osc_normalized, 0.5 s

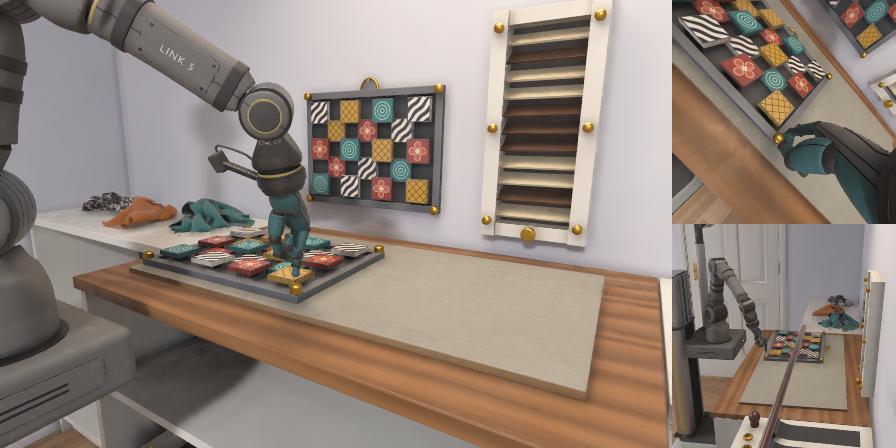R 325 -224 79, -37 0 -93, 93 0 -37, 0, tips 28 66 79, 24 93 102, 5 34 54. Base. Camera -126 -616 270, 82 54 -21, 55 -84 -1

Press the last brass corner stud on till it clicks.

[-0.015, -0.001, -0.137, 0.000, 0.000, 0.000, 1.00, 0.000, 0.000, 0.000, 0.000, 0.000, 0.000, 0.000, 0.000, 0.000, 0.000, 0.000, 0.000]
